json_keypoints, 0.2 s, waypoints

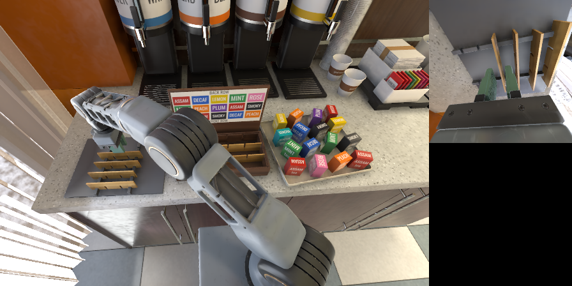R 442 452 89, 0 -1 -100, -100 3 0, 20. Base. Head -4 53. Camera 14 162 645, 60 -4 -80, -7 -100 0
{"arm": {"points": [442.0, 452.7, 209.5, 461.9, 451.5, 89.4, 421.9, 452.5, 89.5]}, "base": [0.0, 0.0, 0.000], "head": [-0.071, 0.925]}

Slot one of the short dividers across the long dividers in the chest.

{"arm": {"points": [445.3, 471.5, 199.3, 465.3, 471.4, 79.3, 425.3, 472.4, 79.3]}}
